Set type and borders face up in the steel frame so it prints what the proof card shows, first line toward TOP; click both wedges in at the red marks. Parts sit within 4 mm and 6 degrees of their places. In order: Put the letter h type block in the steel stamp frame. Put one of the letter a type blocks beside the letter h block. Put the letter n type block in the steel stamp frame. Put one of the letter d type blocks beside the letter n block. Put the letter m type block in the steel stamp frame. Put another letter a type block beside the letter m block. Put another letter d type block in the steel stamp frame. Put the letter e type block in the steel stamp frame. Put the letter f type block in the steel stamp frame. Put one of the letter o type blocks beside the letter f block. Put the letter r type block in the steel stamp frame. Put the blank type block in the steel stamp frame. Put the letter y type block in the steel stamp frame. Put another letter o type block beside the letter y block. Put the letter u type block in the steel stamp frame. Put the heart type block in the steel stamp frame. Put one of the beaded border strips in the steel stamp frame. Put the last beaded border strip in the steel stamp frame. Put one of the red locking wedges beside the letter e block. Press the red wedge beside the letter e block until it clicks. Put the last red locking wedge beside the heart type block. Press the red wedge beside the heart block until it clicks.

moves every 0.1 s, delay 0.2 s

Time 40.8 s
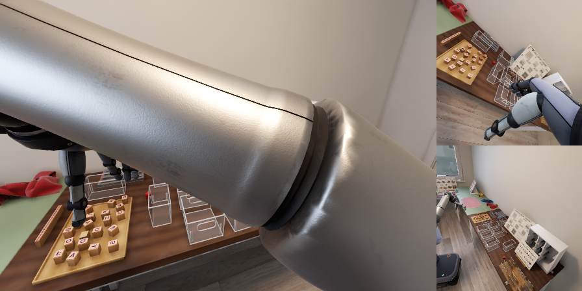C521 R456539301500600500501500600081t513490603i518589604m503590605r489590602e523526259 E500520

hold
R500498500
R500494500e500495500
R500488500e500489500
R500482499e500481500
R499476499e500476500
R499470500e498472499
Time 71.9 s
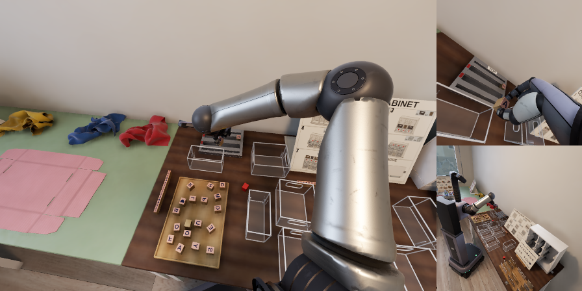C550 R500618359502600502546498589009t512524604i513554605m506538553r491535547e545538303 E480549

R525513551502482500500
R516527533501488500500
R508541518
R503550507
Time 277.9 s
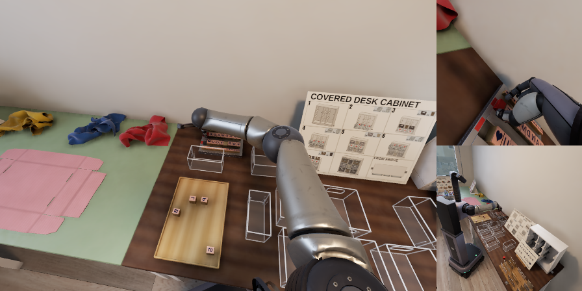C550 R483642389501600505516495599014t513522604i513558605m506538553r492536547e533578314 E480549

R501496510511500498500m500500505
R501499510510500498500i500501500m500501504r500500504
R500504506507500499500m500500502
R500507503t500499500
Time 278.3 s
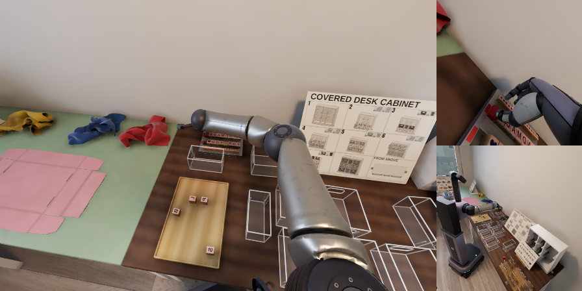C550 R484640392503599516516484597015t512520604i513559605m506536560r492533554e534577314 E480549

R499508500m500500501
R500508499
R500507499
R500507499
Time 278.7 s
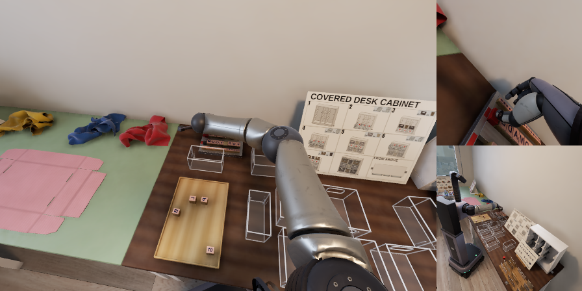C550 R484641394503598520516479597015t512520604i513560605m506536562r492534555e533578314 E480549

Rt500497501
hold
hold
R501507500t501495502
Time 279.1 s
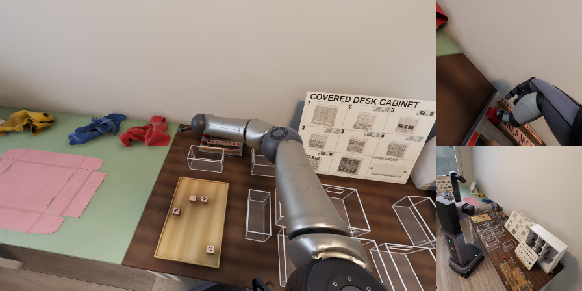C550 R484642394503598520516479597014t512522603i513560605m506537562r492534555e532579314 E480549

R501508500
Rt501494502
hold
R500509501t500493502
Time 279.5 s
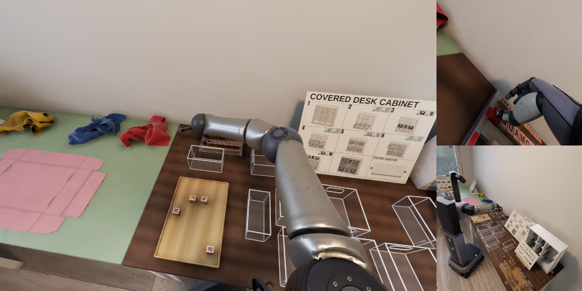C550 R484642394503598520516479597013t513522604i513560605m506537562r492534555e532579315 E480549

Rt500493501
Rt500492501
hold
R500507500t501489501i500502501
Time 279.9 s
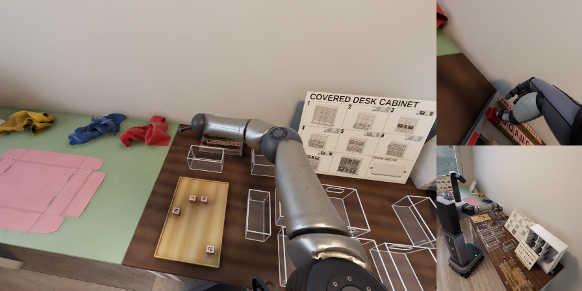C550 R484642394502598520516479597014t512521605i513560605m506537562r492534555e532579315 E480549

R500505500t501489501
R500500500t501488501i500502500
R500494499t501488501
R500486498t501488501
R499476498500500499500t501490500
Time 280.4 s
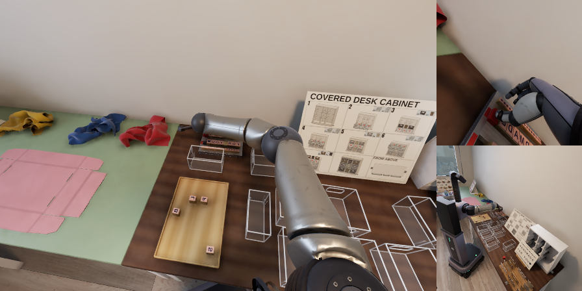C550 R484641394503598520516480597018t512519605i513562605m506537562r492534555e532579314 E480549

R501463497500499499500t500501499
R504450495499498499500t500507499
R514450486497496500500t499508499e533474496
R527459475496494500500e549478492
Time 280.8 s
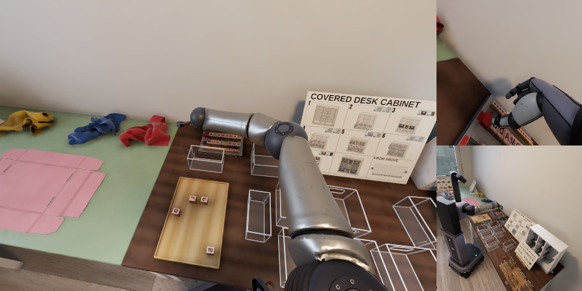C550 R484634393503598520515480597027t513510605i513562605m506537562r492534555e534575314 E480549

R542474462495491500500e568484484
R554486452494488500500e579490475
R561494445494486500500t500501500e584495465
R565497441493485500500e584501455
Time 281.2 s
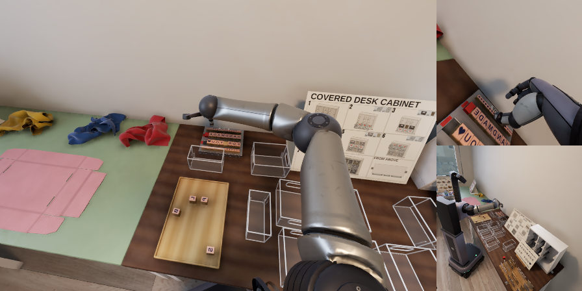C550 R493622386502599516508484598021t513516604i513562605m506537562r492534555e547568312 E480549

R566499439494485500500e581507445
R566499439494485499500e573512438
R564500440494485499500
R560499444495485499500
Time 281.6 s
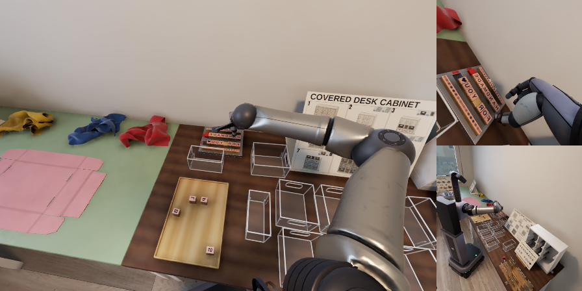C550 R513621368500599510493490599020t513517604i513562605m506537562r492534555e573567299 E480549

R551500452495487499500
R538500463497490499500
R524500476
R512500487498497500500
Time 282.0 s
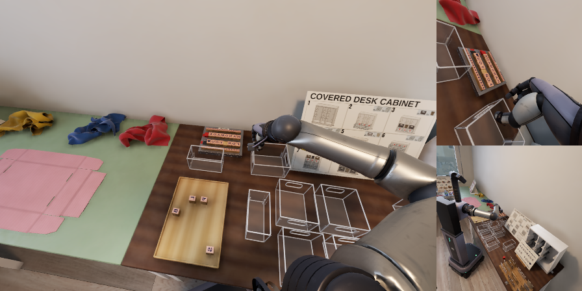C550 R531620351500600505478495597020t513517604i513562605m506537562r492534555e592573278 E480549

R505500495
hold
hold
hold
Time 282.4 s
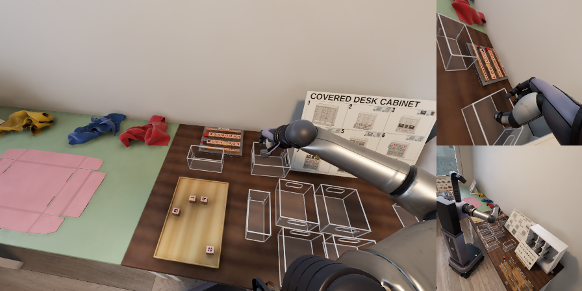C550 R536621346500600504474496596020t513517604i513562605m506537562r492534555e596576269 E480549

hold
hold
R499500500
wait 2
R499500500 B499499497
B498495490
B495489478
B493483466
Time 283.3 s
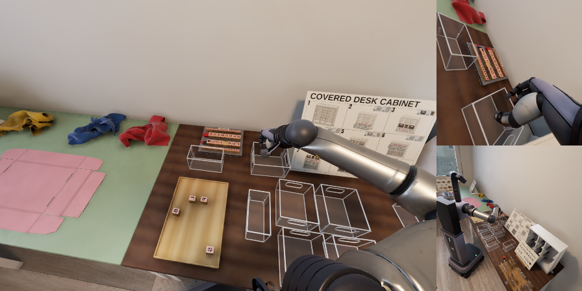C550 R536621346500600503474497596020t513517604i513562605m506537562r492534555e596576269 E480549

B490478454
B487474444
B484470435
B483466428
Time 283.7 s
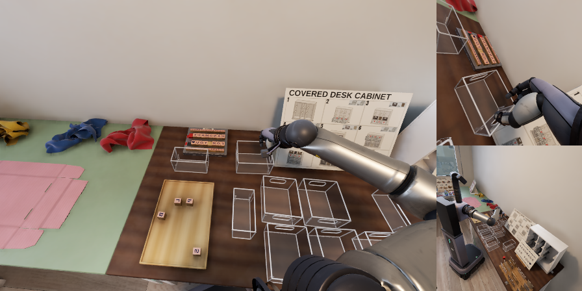C550 R536621346500600503474497596020t513517604i513562605m506537562r492534555e596576269 E480549

B482463423
B480462419
B479461417
B480462417
